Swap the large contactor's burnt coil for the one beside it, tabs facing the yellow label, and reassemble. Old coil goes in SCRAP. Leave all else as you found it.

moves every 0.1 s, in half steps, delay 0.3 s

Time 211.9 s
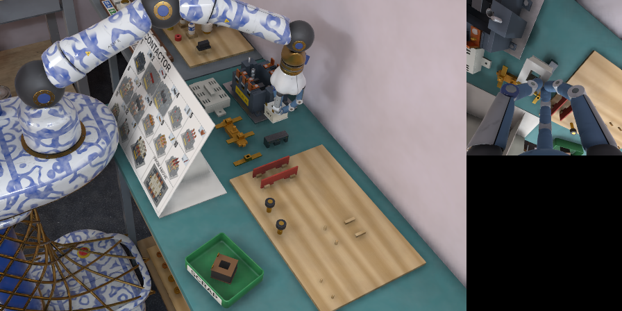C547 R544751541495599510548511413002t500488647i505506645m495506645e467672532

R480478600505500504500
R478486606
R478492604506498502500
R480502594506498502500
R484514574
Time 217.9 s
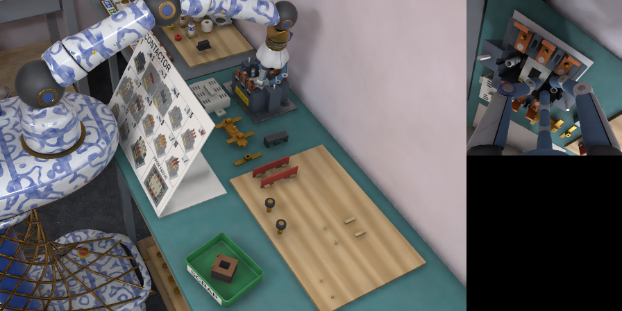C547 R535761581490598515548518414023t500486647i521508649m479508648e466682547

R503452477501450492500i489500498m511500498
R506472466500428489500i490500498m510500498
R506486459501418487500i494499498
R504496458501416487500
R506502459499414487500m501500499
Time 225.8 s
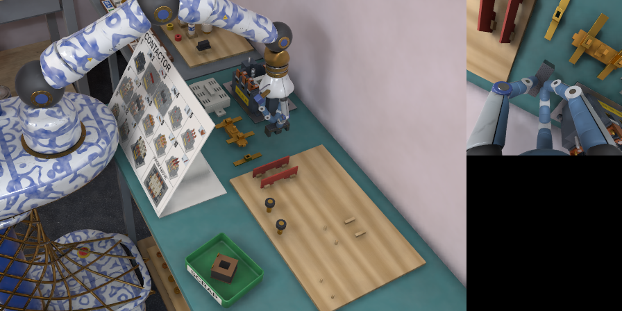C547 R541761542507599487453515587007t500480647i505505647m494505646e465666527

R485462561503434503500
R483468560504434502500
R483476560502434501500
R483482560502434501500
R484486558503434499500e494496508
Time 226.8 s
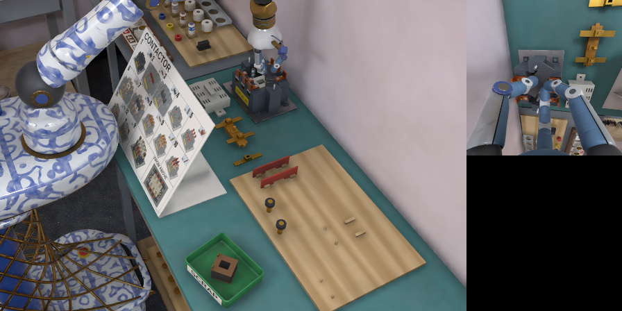C547 R532744574511599502401511489007t500480647i505505647m494505646e460661529

R493544523500472496500
R496554509501488498500
R498550499
R501538498
R498520499
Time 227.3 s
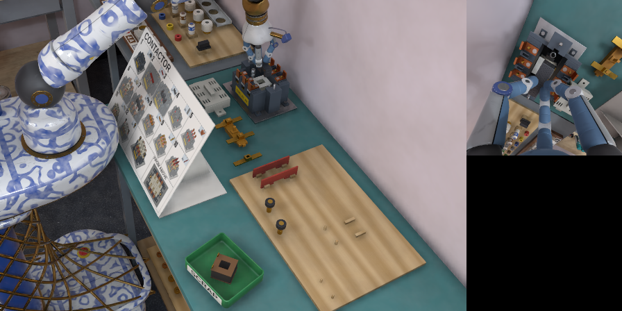C547 R529751585513599507414515451007t500480647i505505647m494505646e462665531

hold
R500498500
hold
hold
R499498497500502500500
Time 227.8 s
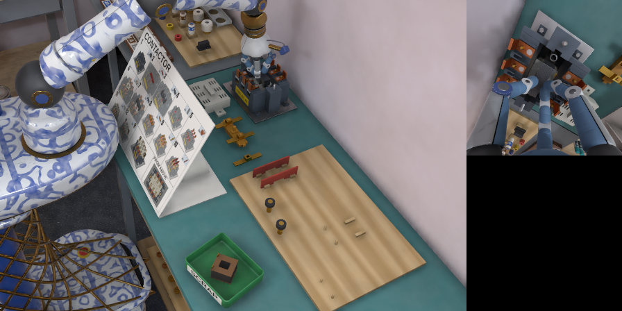C547 R529758585513599508414515451007t500480647i505505647m494505646e464667531

hold
R500500500
R500504500
R500504500499500497500
R500504500
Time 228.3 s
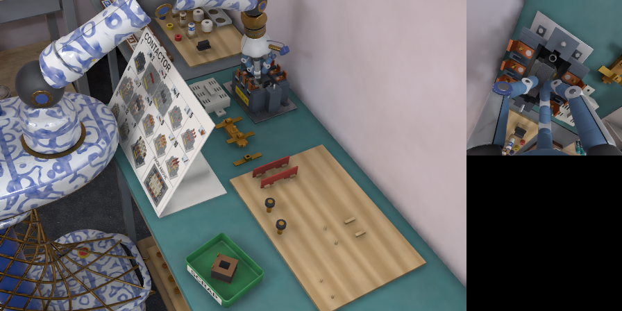C547 R530759584513599507414515451007t500480647i505505647m494505646e464667531

R500506500500500500500
R500508500
R500510500
R498510499
R498508499
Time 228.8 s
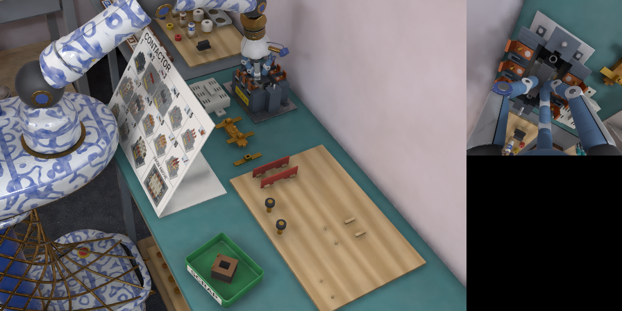C547 R530761585513599507414515451007t500480647i505505647m494505646e464668532

R499504497
R500502500
R500502500
hold
hold
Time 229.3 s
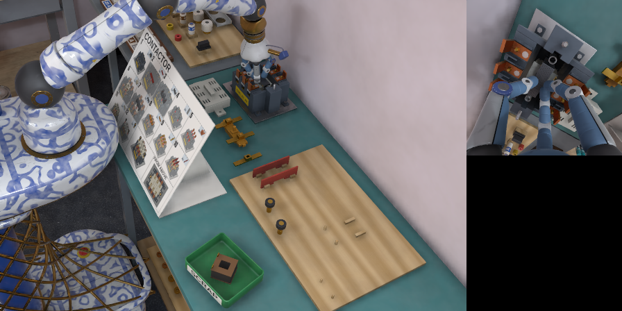C547 R530763584513599507414515451007t500480647i505505647m494505646e465668532

R500498500
hold
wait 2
R500500500
Rt500516493i485489488m515490489
R500502500t500509496i497496495m503497496
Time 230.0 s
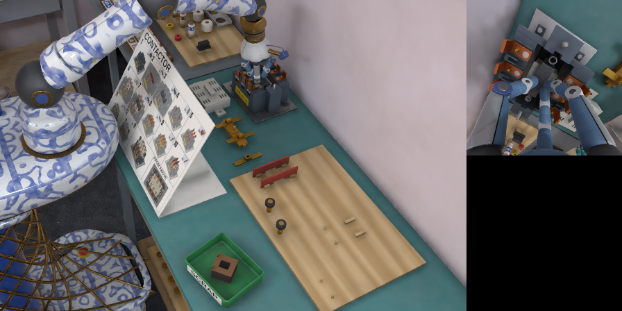C547 R530763585513599507414515451007t500480647i505505647m494505646e465668532

Rt500502499i511503499m491503500
Rt500500499i514505501m488505501
Ri513505502m488504502
Rt500499500i508504501m491504501
Rm494504501
Ri504504501m495505501
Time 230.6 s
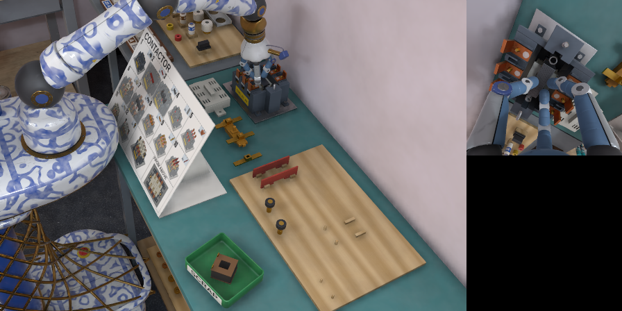C547 R530763585513599507414515451019t500480646i516508646m485507646e465668532

Ri503504502m496505502
R496502498m497505502
R496500498i502504501m497505502
R498498499m498506502
R500496500i500504501
R500490500i500504501
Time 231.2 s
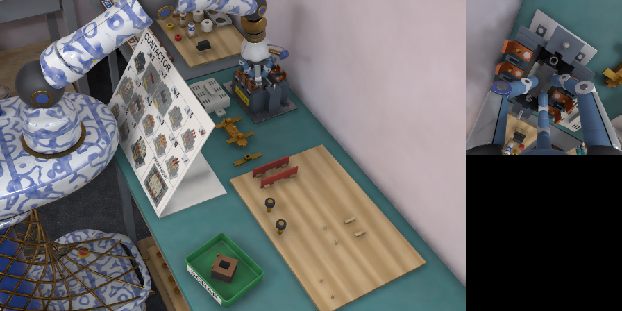C547 R530762585513599507414515451025t500480646i519509647m481508646e465668532

R500482500m500504501
R500474500i499501500
R499460497500504500500i499498499m501499499
R498448495502512501500i499497499m502497499
R494450484505536504500m502496499
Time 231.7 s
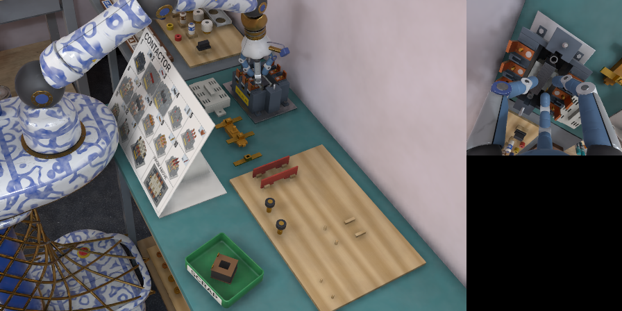C547 R530759585513599507414515451029t500480646i519513647m481514648e464667532

R488464471508564508500i499499500
R485480463508580508500
R482492460507586509500
R482500460507586509500
R484504461507586509500
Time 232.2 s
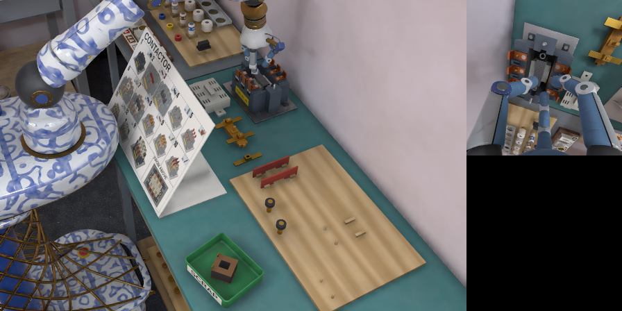C547 R528749579512599506401513491024t500480646i518510647m483510647e459660529

R482504460506588507500
R482504460506588507500
R482508460505588509500
R484510461505588509500
R483514463504586506500
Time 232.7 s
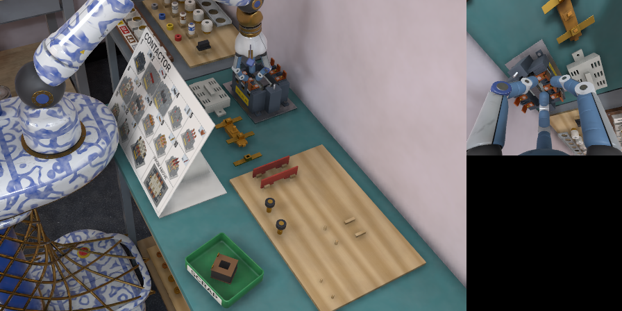C547 R523749569509599505425504566024t500480646i517510647m483510647e453654528

R481518462502586505500
R482522460501588507500
R484526461501588507500
R483532458502588505500
R482536460500586504500
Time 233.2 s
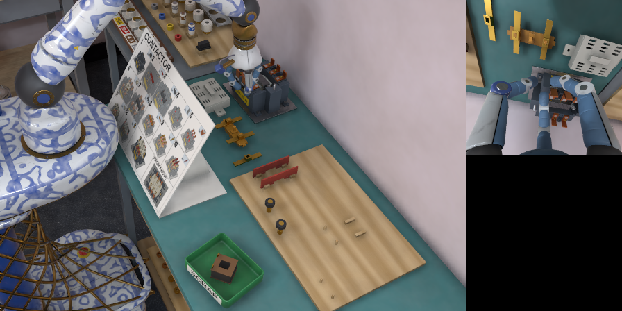C547 R518754558505600502496498600024t500480646i517510647m483510647e450651529

R482538460500586504500
R483540463500586504500e502508520
R484538465498576504500
R487530473499560502500
R494516484499536502500
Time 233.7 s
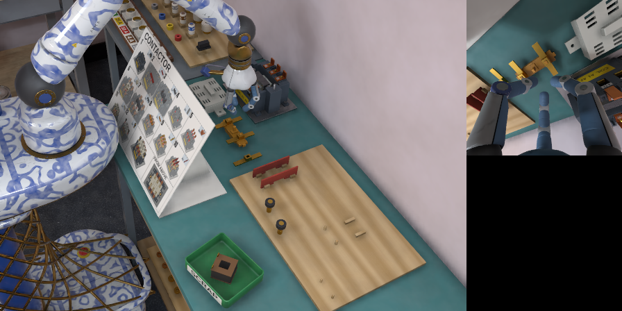C547 R514764547501600501569499572024t500480646i517510647m483510647e450652532

R497506492500514500500
hold
hold
R502504501i499499500m501499500
R502508501t500504500i496497500m504498500
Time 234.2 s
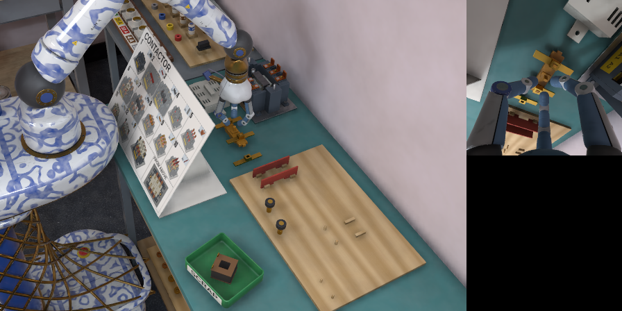C547 R512768544500600500588500548024t500480646i517510647m483510647e451653534

R500510500m504498500
R500510500t500504500
R500510500t500503499i495498498m505497498
R500510500t500501500i499500500m501500500
R500514500t500503499i496498498m505497498
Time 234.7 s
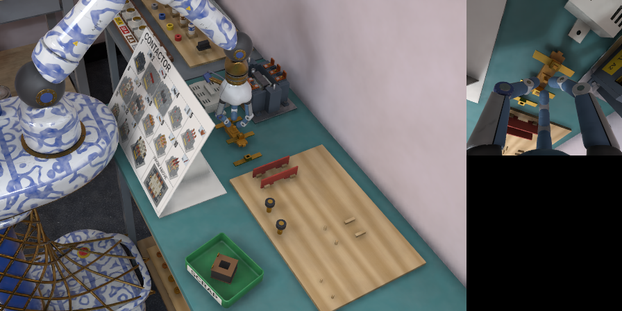C547 R512770544500600500587500549016t500484646i514508647m486508647e452654534

R501518498t500507497i491494495m509495495
R501520498499498502500t500500501i501501501m498501501
R500518500
Rt500496502i506504503m493504503
hold
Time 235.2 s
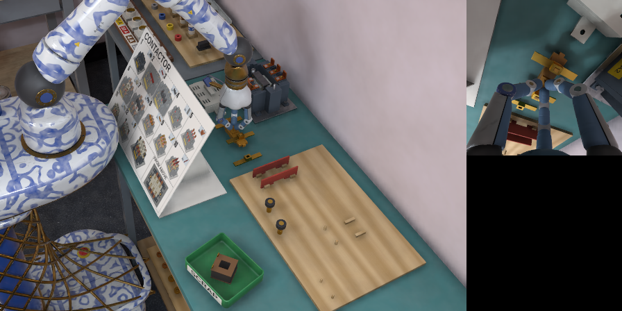C547 R512774543500600500587500549003t500489645i508504644m493504644e454656535

Rm499501500
hold
hold
hold
R502500501
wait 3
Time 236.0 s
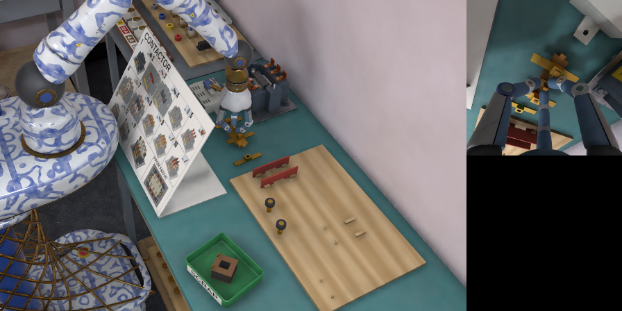C547 R512776544499600500587501549014t500485647i513508646m487508646e454657535

R498500499t500505500i496497500m504498500
hold
Rt500505500i496497500m504498500
Rt500505500i495498500m504497500
Rt500505500i499500500m501500500
R498496499501500498500t500502499i496498498m504498498
R498482499502500494500t500506496i490494494m510495494
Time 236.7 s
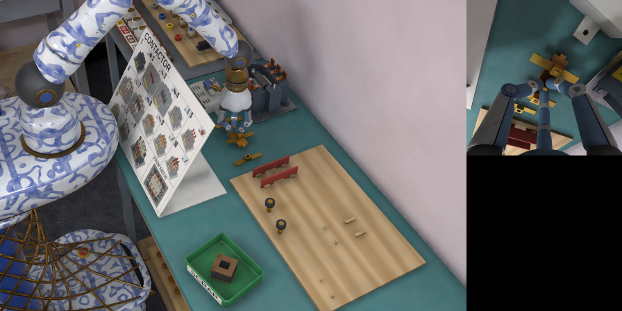C547 R512776544499600500587501549006t500490647i510505647m490506647e454657535

R496464498504500491500t500510493i484491489m516491489
R496440498503500493500t500511493i483491489m517491489
R500424500m516492490
R501418503
R501418503
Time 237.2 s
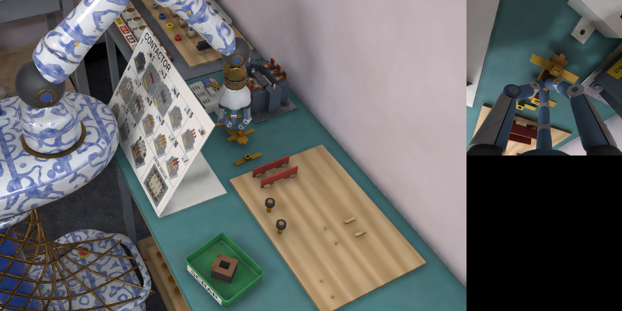C547 R512771543504600502587496549001t500493645i508504646m491504646e449652533

R502422505i484493490
R506430516
R522446546
R537464578
R550482603
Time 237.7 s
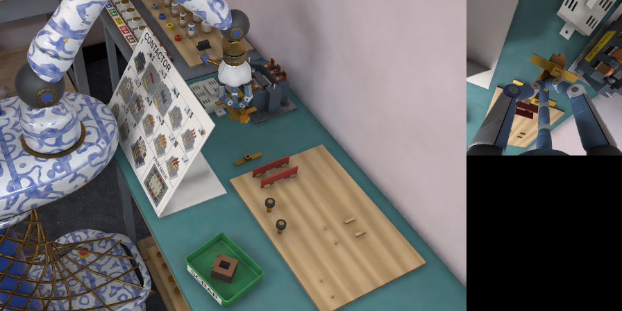C547 R512750544505600502587495549001t500494645i508504646m491504646e441644530

R554494616
R554502616501500498500
R551510610
R542526591
R531540565
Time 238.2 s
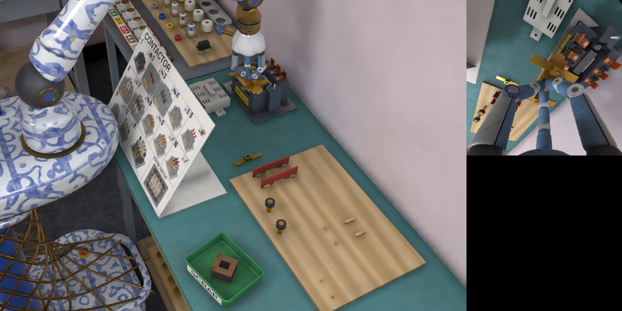C547 R523743568504600501587496549001t500494645i508504646m491504646e450656542

R516546535t500509495i483493489m517493490
R506544511
R500528500
hold
hold
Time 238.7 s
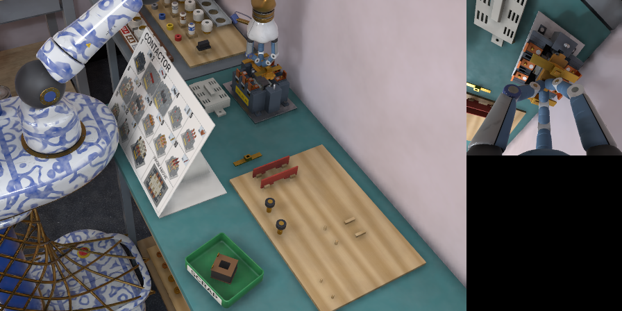C547 R531752586504600501587496549001t500494645i508504646m492505646e458671550

hold
R500500500
R500502500502502501500
R500504500502504501500
R500504500
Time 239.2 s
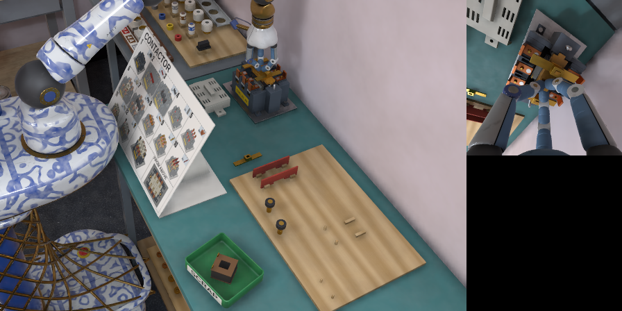C547 R531754586505600502587495549001t500494645i508504646m492505646e458671550

R500504500
R500504500
R501506498i482494489m517494489
R501506498
R500506500
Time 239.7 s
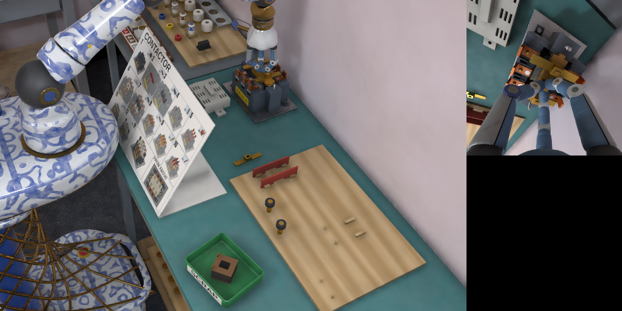C547 R531756586504600503588495547001t500494645i508504646m492505646e458672550

R500506500
R500506500
R498508499
R500500500
hold
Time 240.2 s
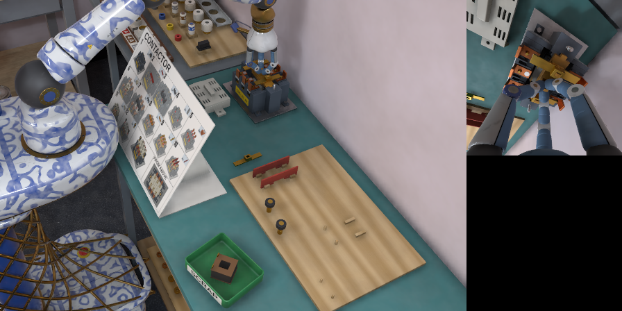C547 R531757586504600503588495547000t500494645i508504646m491505646e458673550

hold
hold
Rt500508496i483494490m519494489
hold
hold
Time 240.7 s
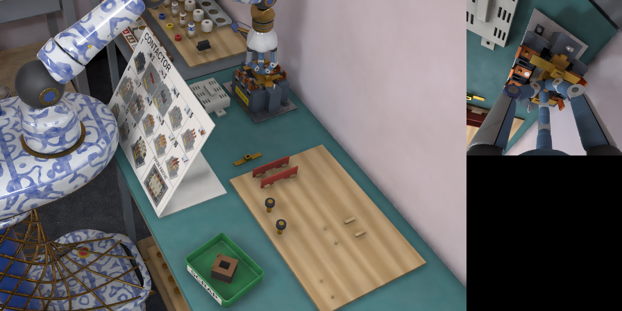C547 R531757586504600503588495547000t500494645i507504646m491505646e458673550

R498500499497500501500
R498502499
R500506500
R500510500
hold
R500498500
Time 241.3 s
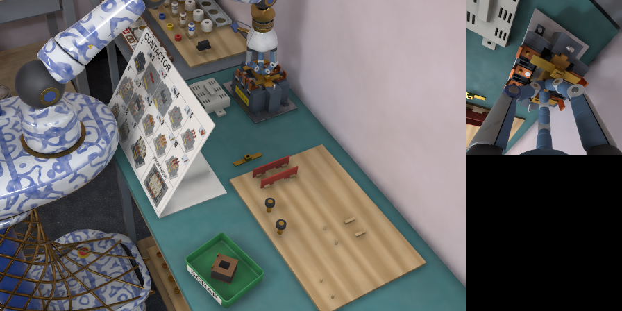C547 R531757586504600502588496547000t500494645i507504646m491505646e458673550

hold
R500500500
hold
hold
hold
